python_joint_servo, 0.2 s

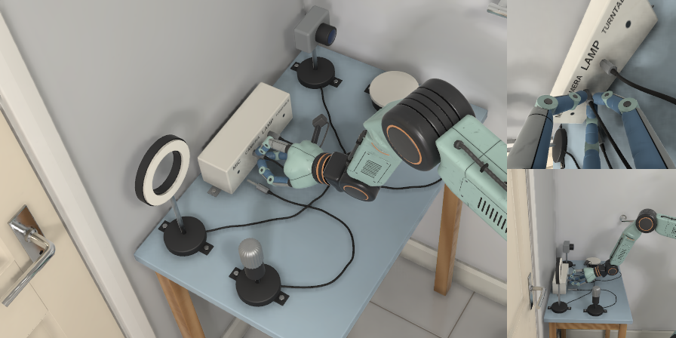R joints 35 67 84 -23 -48 -166, 623 -394 41, 88 -29 -38, -36 12 -92, 8, tips 0 -16 145, 8 6 146, -8 6 146. Torso joints 278. Base. Camera 193 566 1380, 26 -55 -79, -95 -28 -12
arm.servo_j([0.615, 1.174, 1.475, -0.409, -0.843, -2.905])
arm.gripper.move(0.008)
arm.move_thumb(0.000, -0.016, 0.145)
arm.move_index(0.008, 0.006, 0.146)
arm.move_middle(-0.008, 0.006, 0.146)
torso.move(0.278)
base.move(0.000, 0.000, 0.000)

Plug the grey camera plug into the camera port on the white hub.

arm.servo_j([0.615, 1.173, 1.474, -0.410, -0.838, -2.902])
arm.gripper.move(0.010)
arm.move_thumb(0.000, -0.018, 0.145)
arm.move_index(0.010, 0.006, 0.146)
arm.move_middle(-0.010, 0.006, 0.146)
